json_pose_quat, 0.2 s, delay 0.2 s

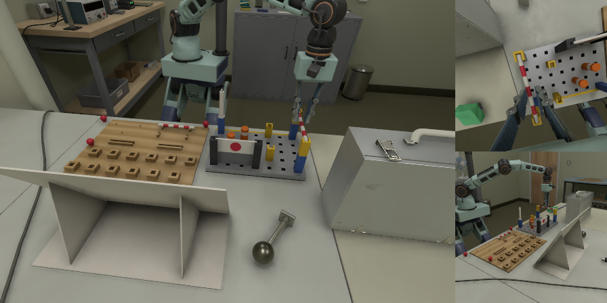R 417 542 170, 1 0 -100, 16 -99 0, 22. Base. Camera 1093 473 533, -76 -18 -63, -26 97 3
{"arm": {"position": [0.417, 0.542, 0.170], "rotation": [0.001, -0.997, -0.083, -0.003], "gripper": 0.022}, "base": [0.000, 0.000, 0.000]}

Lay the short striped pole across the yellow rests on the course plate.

{"arm": {"position": [0.439, 0.450, 0.190], "rotation": [-0.001, -0.981, -0.194, -0.005]}}
